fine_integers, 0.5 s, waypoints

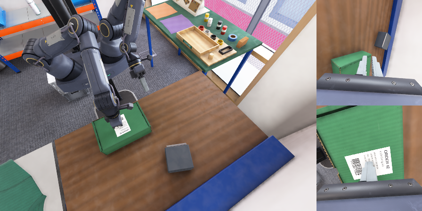R 520 0 91, 0 0 -100, 98 -17 0, 0. L 458 203 189, 77 -2 -64, 64 -2 77, 12. Base. Camera 904 49 784, -47 23 -86, 50 87 -4
52014,13,9119,24058,20181,54,0,45838,20280,18892,17274,16712,7859,1215,0,0,0

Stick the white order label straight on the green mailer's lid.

48347,187,10884,24082,20185,-7,0,45853,20286,18890,17281,16715,7854,1271,5,2,-3
